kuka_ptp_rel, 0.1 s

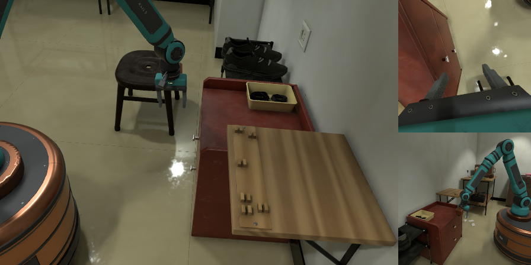R joints -35 26 119 -4 32 -51, 613 380 508, 7 0 -100, -100 0 -7, 80. Base. Camera 691 -646 1209, 3 78 -63, 100 3 8

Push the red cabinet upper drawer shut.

PTP_REL {A1 -0.03, A2 -0.21, A3 0.00, A4 0.32, A5 0.44, A6 -0.22}
